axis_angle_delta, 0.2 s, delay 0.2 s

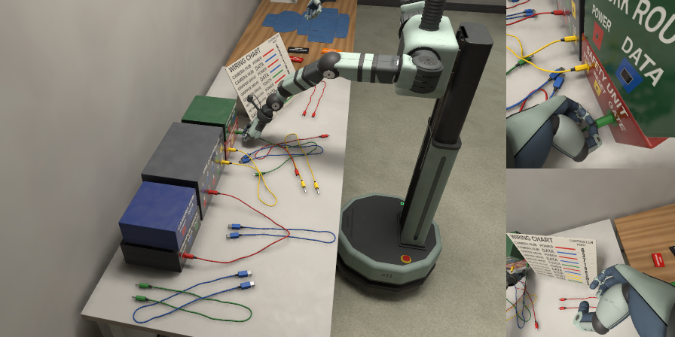R 481 -311 1157, -11 84 -53, 65 -35 -68, 14, tips 14 20 90, 14 58 91, 5 37 62, -8 34 56. L 693 149 830, 66 -40 -63, 1 -84 54, 0, tips 14 -33 90, 15 -47 91, 6 -38 53, -8 -36 47. Base. Camera 338 1552 1867, 17 -74 -65, -98 -21 -1

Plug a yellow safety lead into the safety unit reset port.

right position: -0.1 0.0 0.1; rotation: 0.34 -0.94 -0.05 0.1; thumb: 0.0 0.0 0.0; index: 0.0 -0.1 0.0; middle: 0.0 0.0 0.1; ring: 0.0 0.0 0.0
left position: 0.1 0.0 0.0; rotation: 0.04 -0.33 -0.94 0.2; gripper: 1.6; thumb: 0.0 1.4 0.1; index: -0.2 -1.3 0.0; middle: 0.0 0.1 1.0; ring: 0.0 0.2 0.9
